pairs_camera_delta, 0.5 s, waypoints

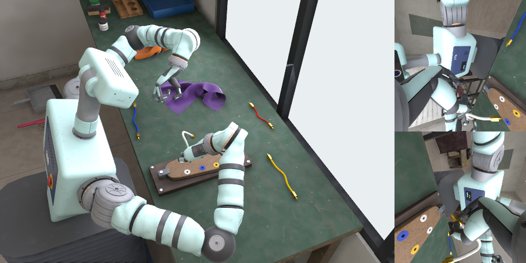R -29 77 1191, -23 10 97, -93 28 -25, 3, tips 17 28 90, 15 48 91, 5 38 53. L -91 -98 1234, 22 94 24, 93 -28 25, 15, tips 14 -20 91, 14 -59 92, 5 -37 63. Base. Camera 1084, 0 -67 -74

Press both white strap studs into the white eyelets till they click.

R: position x=+0 y=-1 z=-1 rotation rx=-0.5 ry=+0.3 rz=+0.4 grip=-3 thumb thumb_x=-1 thumb_y=+11 thumb_z=-6 index index_x=+3 index_y=-11 index_z=-7 middle middle_x=+0 middle_y=+0 middle_z=+0 | L: position x=-1 y=-3 z=-1 rotation rx=+0.0 ry=+0.0 rz=+0.1 grip=+1 thumb thumb_x=+0 thumb_y=+0 thumb_z=+0 index index_x=+0 index_y=+0 index_z=+0 middle middle_x=+0 middle_y=+0 middle_z=+0 | base forward=+0 left=+0 turn_left=+0.0
